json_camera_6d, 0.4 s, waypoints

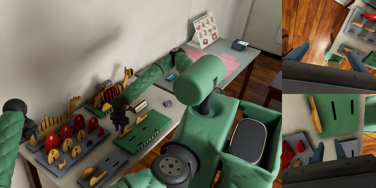R -129 222 1658, -4 80 60, 78 40 -49, 30. L -501 228 1193, -4 80 59, 47 -51 72, 110. Base. Camera 1296, 4 -80 -59
{"right": {"position": [-0.129, 0.222, 1.658], "rotation": [0.629, -0.444, 0.638, 0.776, 0.398, -0.489], "gripper": 0.030}, "left": {"position": [-0.501, 0.228, 1.193], "rotation": [-0.880, -0.310, 0.361, 0.474, -0.506, 0.720], "gripper": 0.110}, "base": [0.000, 0.000, 0.000]}

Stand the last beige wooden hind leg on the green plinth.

{"right": {"position": [-0.218, 0.308, 1.545], "rotation": [0.636, -0.433, 0.639, 0.771, 0.404, -0.493], "gripper": 0.030}, "left": {"position": [-0.503, 0.230, 1.192], "rotation": [-0.880, -0.310, 0.361, 0.474, -0.507, 0.720], "gripper": 0.110}, "base": [0.000, 0.000, 0.000]}
